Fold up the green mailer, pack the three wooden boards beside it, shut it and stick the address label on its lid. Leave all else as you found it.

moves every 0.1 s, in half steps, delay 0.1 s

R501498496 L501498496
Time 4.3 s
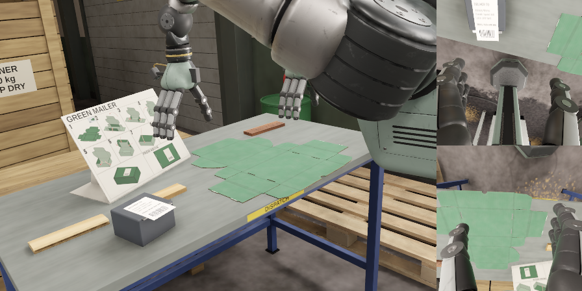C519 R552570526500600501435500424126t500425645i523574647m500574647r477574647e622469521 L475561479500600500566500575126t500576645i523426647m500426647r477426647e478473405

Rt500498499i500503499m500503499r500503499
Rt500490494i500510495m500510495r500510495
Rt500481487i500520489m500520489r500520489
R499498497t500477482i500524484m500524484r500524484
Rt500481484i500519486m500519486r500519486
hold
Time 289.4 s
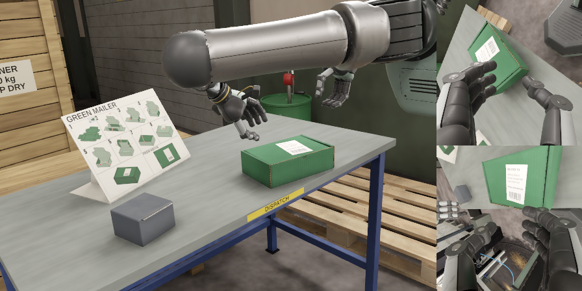C519 R579575569443577471568564535039t500471645i523528647m500528646r477528647e694499584 L518581523557573536480555419040t500529645i523472647m500472647r477472647e486519422

done
